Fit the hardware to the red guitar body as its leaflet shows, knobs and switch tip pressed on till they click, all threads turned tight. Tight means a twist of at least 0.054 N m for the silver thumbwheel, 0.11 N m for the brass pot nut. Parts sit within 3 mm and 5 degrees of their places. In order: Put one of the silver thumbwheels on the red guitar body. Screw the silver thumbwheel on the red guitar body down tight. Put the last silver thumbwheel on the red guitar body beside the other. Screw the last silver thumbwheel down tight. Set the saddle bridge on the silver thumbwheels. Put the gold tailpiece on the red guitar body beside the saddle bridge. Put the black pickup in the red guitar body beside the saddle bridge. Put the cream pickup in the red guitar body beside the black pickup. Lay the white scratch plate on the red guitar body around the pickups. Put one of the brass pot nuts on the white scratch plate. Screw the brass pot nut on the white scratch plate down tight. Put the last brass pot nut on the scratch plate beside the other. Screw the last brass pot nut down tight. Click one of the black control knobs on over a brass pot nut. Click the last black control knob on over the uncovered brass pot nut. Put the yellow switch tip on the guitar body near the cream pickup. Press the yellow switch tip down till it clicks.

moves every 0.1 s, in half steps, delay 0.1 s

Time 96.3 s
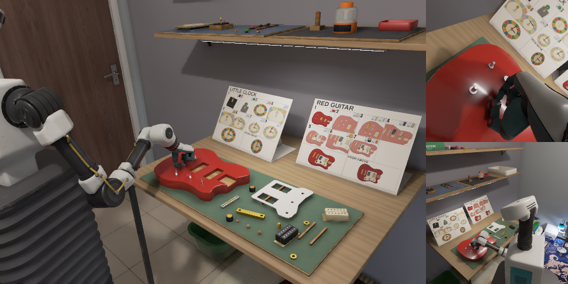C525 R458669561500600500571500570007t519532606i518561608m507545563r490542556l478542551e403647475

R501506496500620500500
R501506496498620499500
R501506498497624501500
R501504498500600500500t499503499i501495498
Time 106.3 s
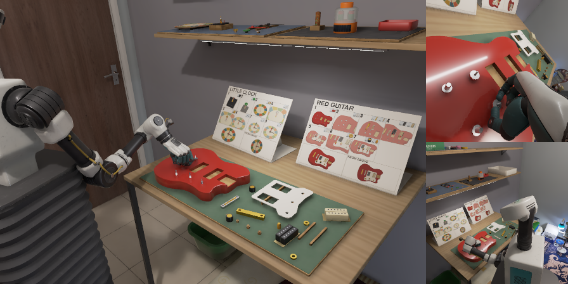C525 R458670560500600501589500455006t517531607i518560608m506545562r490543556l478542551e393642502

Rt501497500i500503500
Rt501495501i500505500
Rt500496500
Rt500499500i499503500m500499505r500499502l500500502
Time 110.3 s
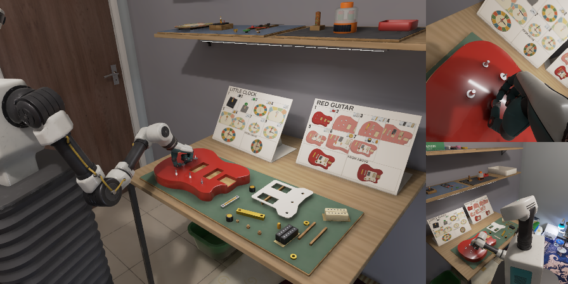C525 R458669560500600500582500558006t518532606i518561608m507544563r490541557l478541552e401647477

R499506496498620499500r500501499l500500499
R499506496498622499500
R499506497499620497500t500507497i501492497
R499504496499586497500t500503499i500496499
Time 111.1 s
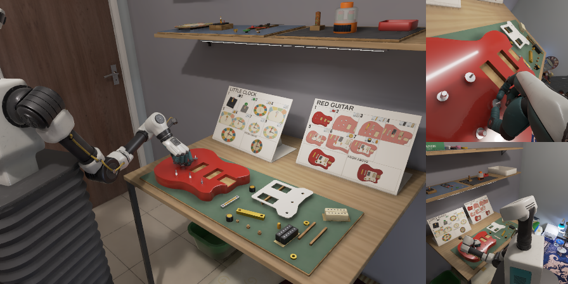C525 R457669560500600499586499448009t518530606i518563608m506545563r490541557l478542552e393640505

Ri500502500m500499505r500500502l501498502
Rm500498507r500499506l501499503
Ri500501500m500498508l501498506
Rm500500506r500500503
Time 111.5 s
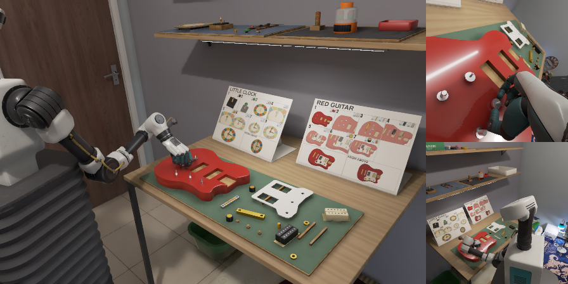C525 R457669560500600499586499448012t517528607i518565608m506543569r490541561l478540554e393640505

R503502497502498501500m500501504r500500502l500500503
R503502497502466501500r500500502l500500502
R503504497500422500500
R502504494500392500500m500500501r500500502
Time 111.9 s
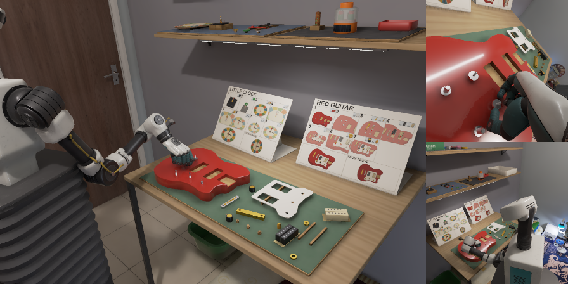C525 R458670561500600499593500464012t517528607i517566608m506544573r490540564l478540558e393641503

R504502495502380501500r500500502l501500501
R504502495502380501500
R505502498502384501500
R505504498502386501500
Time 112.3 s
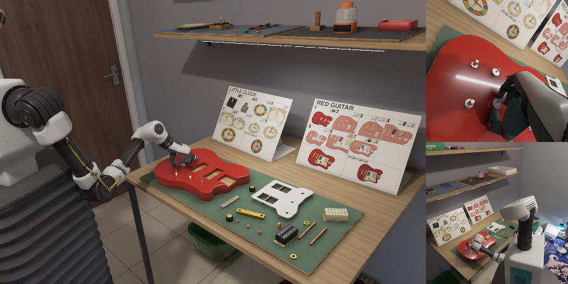C525 R458669560500600499588500547012t517528607i517566608m507543574r490540566l479539560e394648485

R503502497502390501500
R501502496502392501500
R503502497501394503500
R503502497501394503500
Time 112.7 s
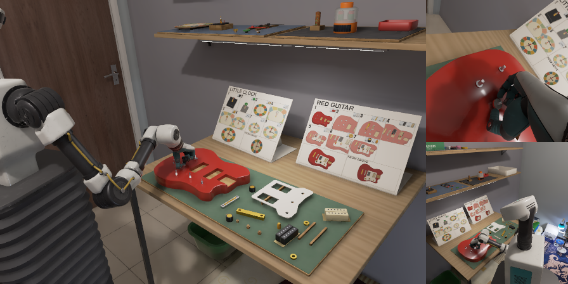C525 R458670561501600499528501596012t517528607i517566608m507543574r490540566l479539560e412644469

R503502499501392503500
R501502498501390503500t500504500i500496500
R501500498501390503500t500505500i500495500
R501500496501390503500i501495500
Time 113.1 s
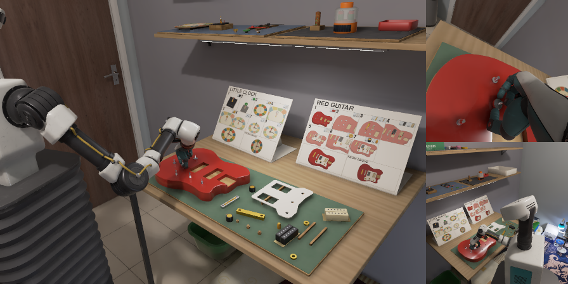C525 R458670561501600499451502587010t517529607i518564608m507543574r490540566l479539560e427634472

R499498497501418503500t500503500i500500499
R497498497499462502500t500499499i501497498
R499500496499490502500t500502497i501495497m500500497r500500497l500500498
Rt500501498i500496499
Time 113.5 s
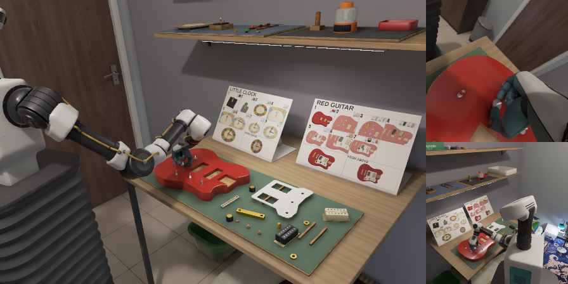C525 R457669561500600500417501555007t517531607i518561607m507543574r490540566l479539560e430629487

Rt500503499i500496499m500500497r500500497l500500497
Rt501504499i501495499m500500497r500500497
Rt500502499i500496499m500500497r500500497l500500498
R501506496m500500497r500500497l500501498
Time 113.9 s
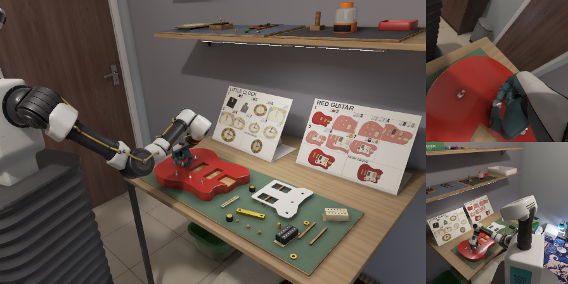C525 R457669561500600500416500555006t518531606i518561608m507544570r490540562l479539556e430629488

R501508496i501496498m500500497l500501498
Rt500503499i501495498m500500497r500501498l501501498
Rt500504498i501494497m500500497r500501498l500501498
Rt500505498m500500497r500501498l500501498
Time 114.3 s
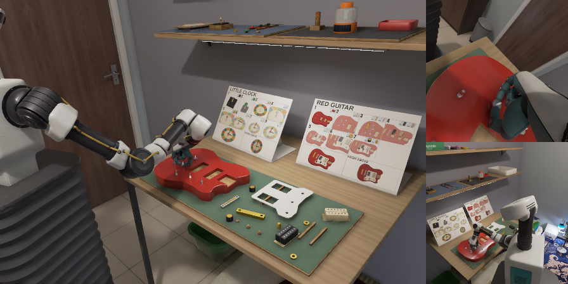C525 R458669561500600500417500555006t518532606i518561608m507544566r490541559l479541554e430629488

Ri501493497m500501498r500501498l500501498
R501508496500510500500t500507497i502492496m500501498l500501498
R504510495500550500500r499501498
R504512495500590500500
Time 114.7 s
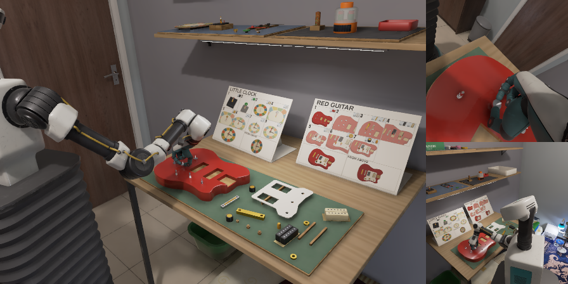C525 R458669561500600499420501560006t518532606i519561608m507545563r490542557l478542552e430629487

R504512495500610500500r499501499
R502512494502612501500
R502512494503610499500
R502512494502608501500
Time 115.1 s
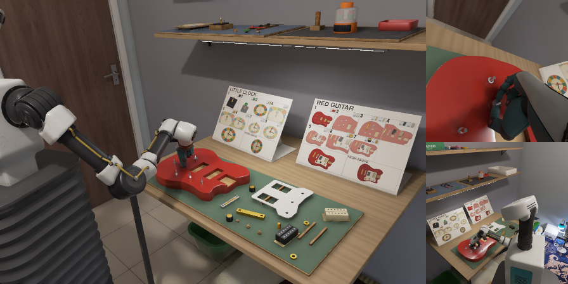C525 R458669561500600500484501599006t518532606i519561607m507545563r490543556l478542551e426636470

R502512494502610501500
R502512494500608500500
R502512494500610500500
R502512494500612500500
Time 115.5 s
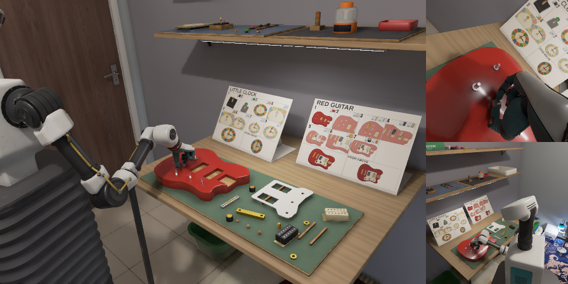C525 R458669561500600500559500581006t518532606i519561607m507545563r490543556l478542551e409645471

R502512494498616499500
R502512494498618499500
R500512494500620500500
R499512496500622500500
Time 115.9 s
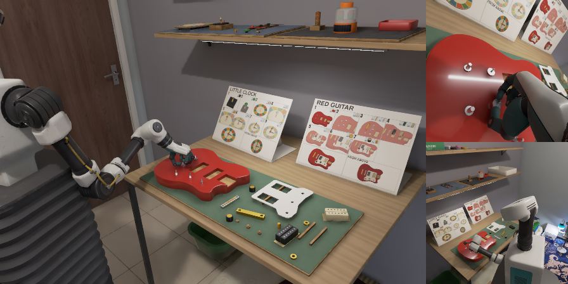C525 R458669561500600500600500510006t518532606i519561607m507545563r490543556l478542551e393647489

R499510496498612499500t500504498i500494497
R499510496498568499500t500501499i500498499
Rt500499500i500501500
R500510494499506502500t500496500i500503500
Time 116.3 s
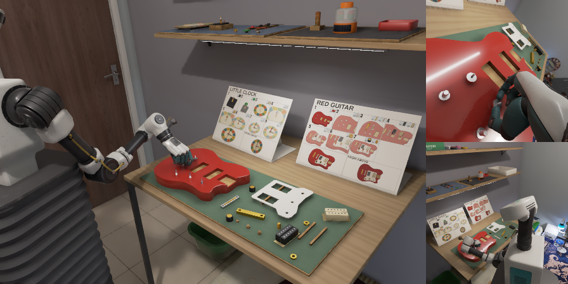C525 R458670561501600500586499449006t517532606i518562607m507545563r490543556l478542551e393640505

Rt500496501
R502504494
Ri500502500m500499503r500499502l500499501
Rm500500506r501497503l501498505
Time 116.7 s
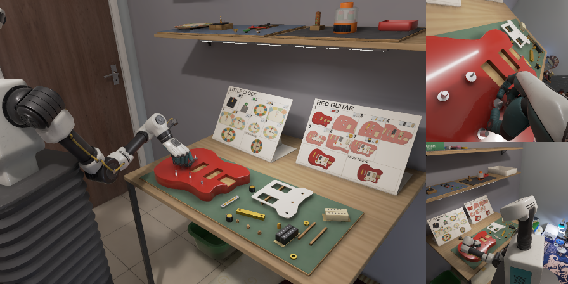C525 R458670560500600500585500448012t517528606i518564607m507545563r490543556l478542551e393640505

R501502496500488500500i499501500m500500506r500498506l500499503
R503504497502448501500m500500506r500499504l501498505
R503504497502406501500m500499505r500500503l500499504
R504502495500386500500m500499504r500500502
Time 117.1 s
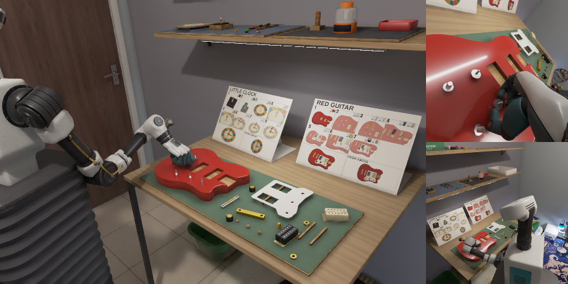C525 R458671561500600500596500471012t517528606i518565607m507544570r490540562l478540556e392642502

R504502495500382500500m500500503r500500502l501499502
R504504495500380500500r500500502l501500501
R505504498502382501500r500500502l501500501
R504502499502388501500r500500502l500500501
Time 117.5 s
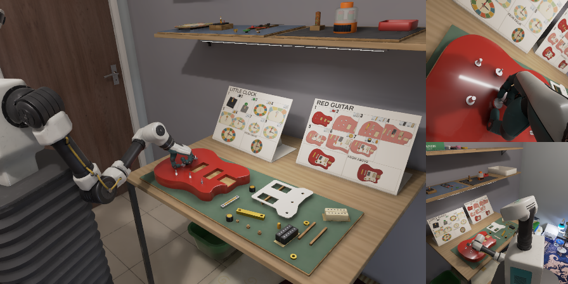C525 R458671560500600499584501554012t517528606i517566607m507544574r490540564l479539559e396648483

R503502497502392501500
R501502496502392501500
R501502496502394501500
R503502499501394503500
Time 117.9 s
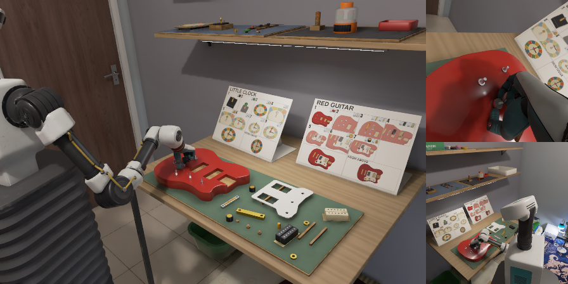C525 R458671561501600499520501598012t517528606i517566607m507544574r490540566l478539560e414643468

R503502497501392503500
R501500496501392503500t500505500i500496501
R501500498501390503500
R498498499501394503500i500495500
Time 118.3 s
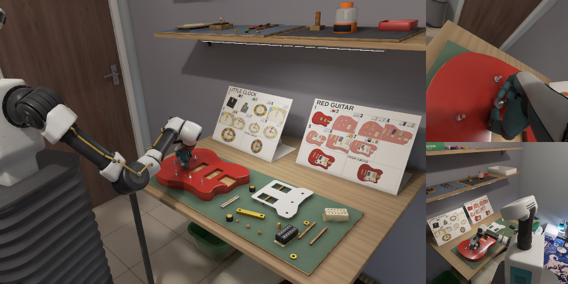C525 R458671561502600499445501584009t517530606i518564608m507544574r490540566l478539560e428634473

R499500497501432503500t500499500i500499500
R499500497499474502500t500501498i501497498m500500499l500500499
Rt500505497i501495497m500500497r500500497l501500497
Rt500503498i500497498
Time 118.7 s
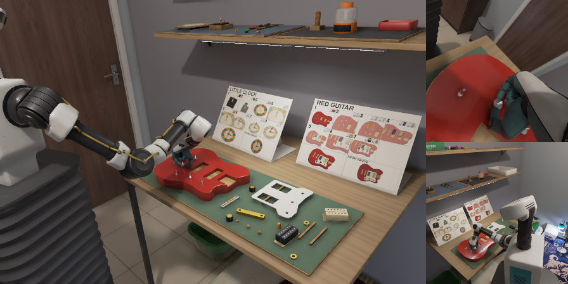C525 R458670561500600500416500555008t517530606i518561607m507544574r490540566l478539559e430629488

R502502494500510500500t500503499i500497499m500500497r500500497
R501500496500548500500m500500497r500500497l501500497
R501498496500588500500m500500497
R502498494502606501500m500500497r500500497
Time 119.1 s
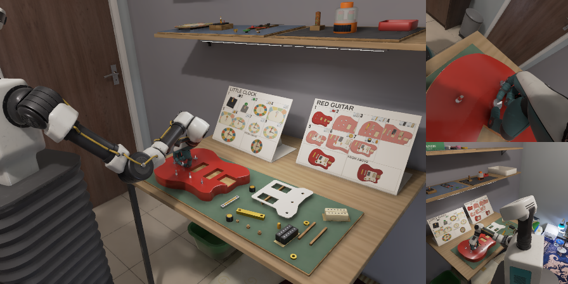C525 R458670561501600499431501573006t517531606i518561607m507544570r490540562l479539556e430630484

R502498494502610501500t501504498i501496498m500500497r500501498l500501498
R501498496503608499500t501504498i501495498m500500497r500501498
R501500496501608498500t501505498i501493497m500500497r500501498l500501498
R501500496501608498500i501493496m500500497r500501498
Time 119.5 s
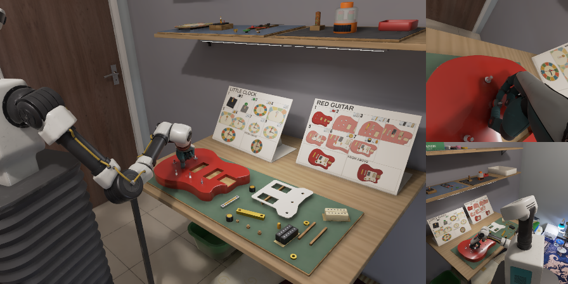C525 R458670561500600499504501600006t517532606i518561608m507544566r490540559l479540553e423638467

R503500497501606498500t501506497i502492495m500501498l500501498
R503500497501608498500r499501498
R502500494501612498500t501508497i502491495m500501499
R501500496500614500500r499501499l500501499
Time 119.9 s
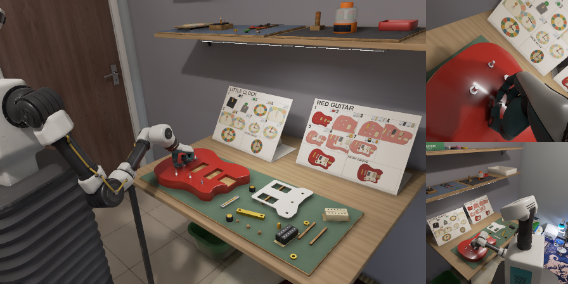C525 R458670561499600500573500568006t518532606i519561608m507545563r490541557l479541551e404647474

R501500496498620499500
R501500496498620499500
R499500496498622499500
R499500496498616499500t500506498i501493496r500501500
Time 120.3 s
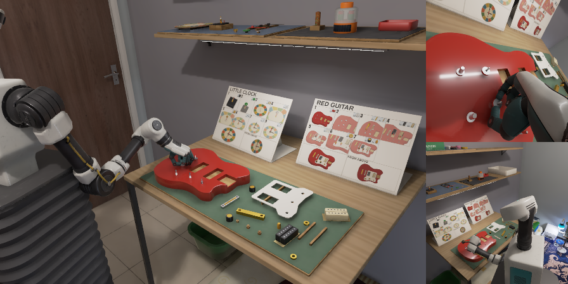C525 R458670561499600501599501489006t518532606i519561608m507545563r490542556l478542551e392646493

R501500496496574499500t500502499i500498499
Rt500499500i500501500r500499500
Rt500496500i500503500r500499500
R502500494500500500500t500495501i500504499
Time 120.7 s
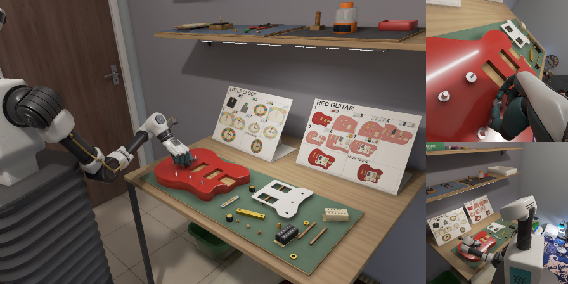C525 R457670561500600500585500448007t518532606i518562609m507545563r490542556l478542551e393640505

Rt500496500
Rt500499500i499503500m500499504r500500503l500499503
Rm500499506r500499503
Ri499500500r500499507l501498506
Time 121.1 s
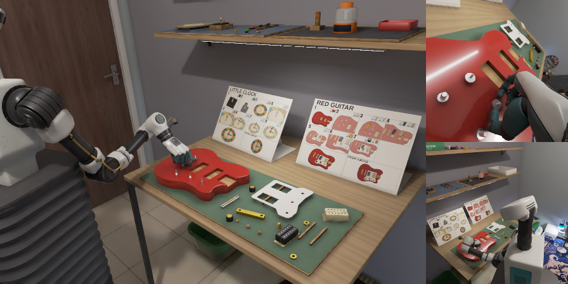C525 R458670560500600500585500448013t518528606i518566608m507544565r490541558l478541552e394640505

Rm499500506l500499503
R499502496500492500500m499500506
R501504496502454501500r500500502l500500502
R503504497502410501500m500500502r500500502
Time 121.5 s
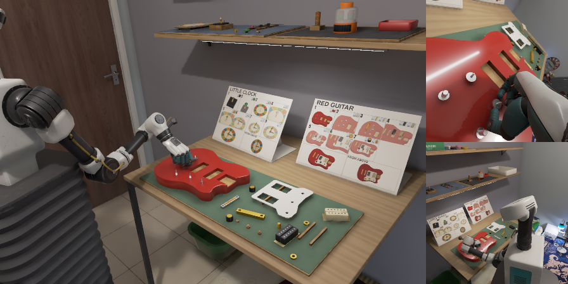C525 R457670561500600500588500453012t518528606i517566608m506544572r490540563l478540556e393640505

R504502495500386500500m500500501r500500502
R504502495500380500500r500500502l501500502
R504502495502382501500
R505504498502384501500
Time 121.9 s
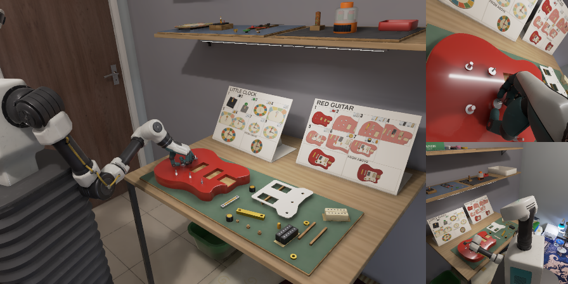C525 R457670561500600499595501532012t518528606i517566608m506543574r490540566l479540558e393647489

R505502498503388499500l500499501
R503502497502392501500
R503502497502394501500
R503502497501394503500
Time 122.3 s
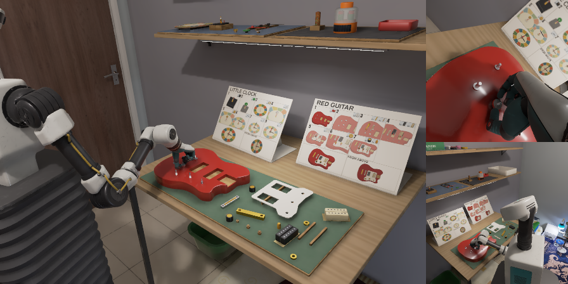C525 R458670561501600499541501591012t518528606i517566608m506543574r490540566l478539560e409645471

R503502499501392503500
R501502498501392503500
R501502496501390503500t500505500i501494499
R501500496501388503500
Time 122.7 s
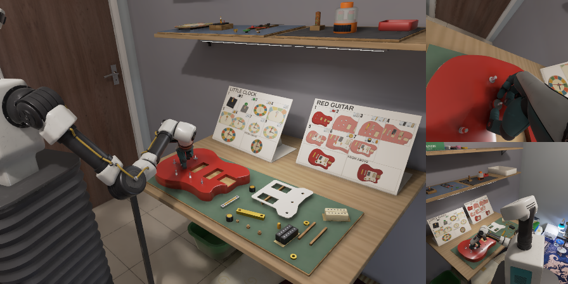C525 R458670561501600499465502594012t518528606i517566608m506543574r490540566l478539560e425636470

R501498498501392503500
R499498497501430503500t500501500i500500499
R499498497501472503500t499500499i500497499r500500499l501500499
Rt500504497i501495498m500500497r500500497l501500498
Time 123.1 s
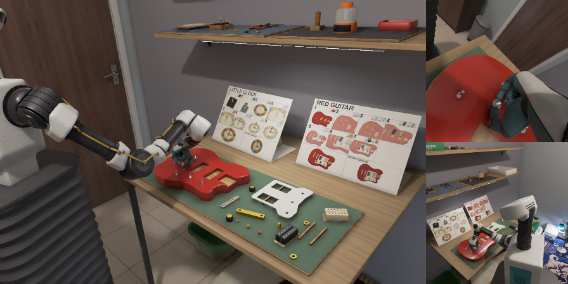C525 R458670561500600500417500556007t518531607i518562608m506543574r490540566l478539560e430629487

Rt500506496i501492497l501500497
Rm500500497r500500497
Rt500507497m500500497r500500497l501500497
R501504496500512500500t500505498i501495498m500500497r500500497
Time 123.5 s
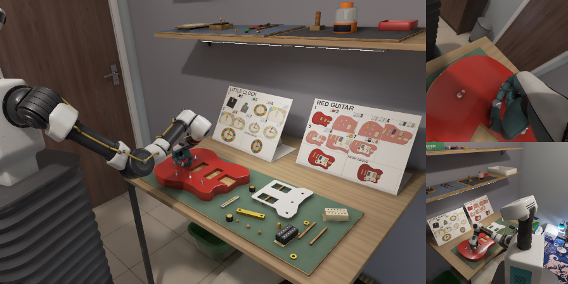C525 R458669561500600500417500556007t518531606i518561607m506543571r490540563l479539557e430629488

R501506496500540500500m500500497r500500497l501501498
R501506496500562500500t501506497i501494497m500500497r500500497l500500498
R501506496500572500500t501507497i501493497m500500497l500500498
R503506497500574500500t501508496i501492496m500500497r500501497l500500498
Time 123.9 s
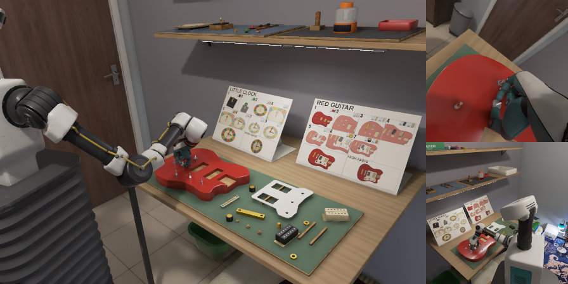C525 R458669561500600500438500578006t517531607i518561608m506544567r490540560l479539554e430631480

R501506496500576500500t501509496i502491496m500500497l500501498
R501506496503576499500t501511495i502490495m500501498
R502506494503574499500i502489495r500501499l500501499
R502506494502576501500m500501499l500501499
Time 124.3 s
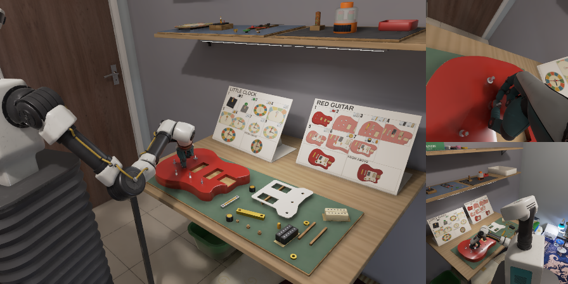C525 R458669561501600500487500599007t517531607i518561608m506544563r490541557l479540552e425636469

R504506495500574500500r499501499
R504508495500576500500
R502508494500574500500
R502508494500576500500t503511494r500502499l500501500
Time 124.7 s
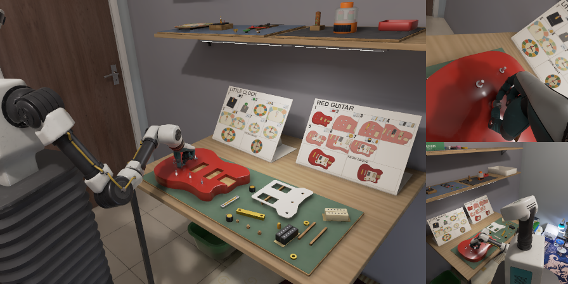C525 R458669561500600500539500592007t516531607i518561608m506545563r490542556l478541551e414643468

R502508494500576500500
R502508494500574500500
R502506494500574500500
R502506494498576499500
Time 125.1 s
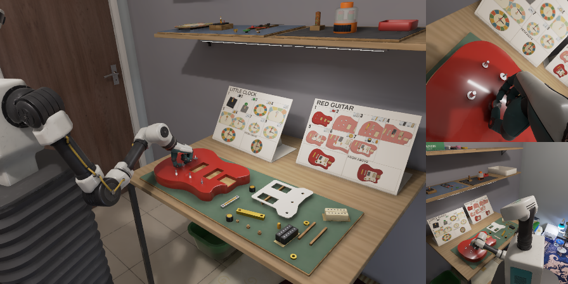C525 R458669561500600500581500558007t516531607i518561608m506545563r490543556l478542551e400647477

R499508496498576499500
R499506496500576500500
R499506496500574500500
R499508496498576499500
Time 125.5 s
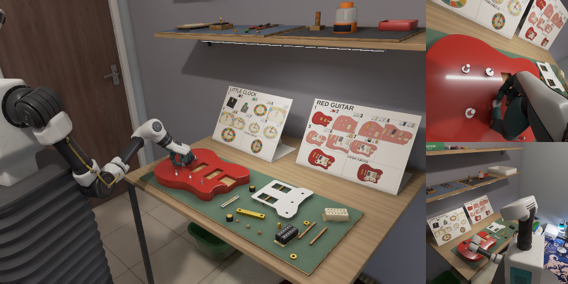C525 R458669561500600501600500509006t515532607i518561608m506545563r490543556l478542551e392647490

R501500496500496500500
Rt508511494
hold
R501502496500502500500
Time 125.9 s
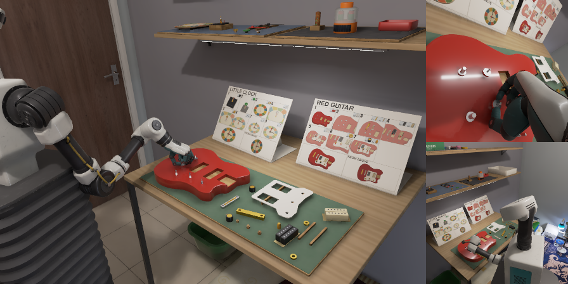C525 R458669561500600501600500505006t516532607i518561608m506545563r490543556l478542551e392646492

hold
Rt504510495i502490494
Rt502504498i501495498
Rt500499500i500501500
Rt500497500i500503500
Rt500495501i499505500
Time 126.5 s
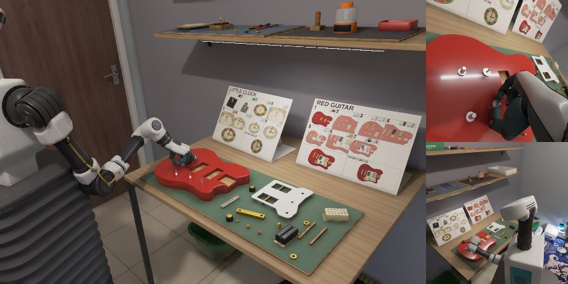C525 R458669561500600501600500504007t516531607i518561608m506545563r490543556l478542551e392646492

Rt500495500i499507500m500499504r500499502l500499501
Rm500498507r500498506l501498505
Rm500498508r500499504l500499504
Rt501499500m500500506r500498506l501498504
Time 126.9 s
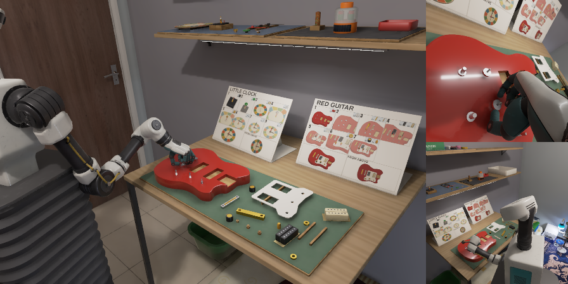C525 R458669561500600501600500504015t516526607i517568608m506543568r490542559l478540554e391646493

R502486494m500501505r500499505l501498503
R502464494l501499503
R507446492504486495500i500499500
R513438488509470488500r500500501l500500501
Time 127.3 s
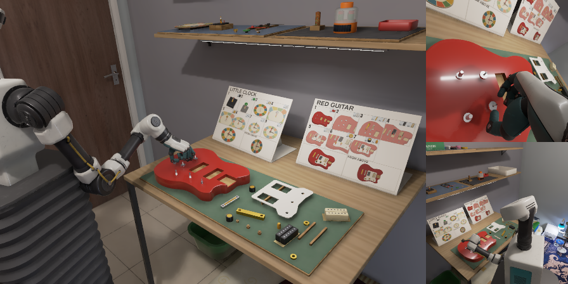C525 R458664561501600501600499505016t517525607i517569608m506544574r490541565l479539558e392646494

R518444481511454481500i500499499l500500502
R521456476513446477500
R524468475511442474500r500500501
R526474475510442472500
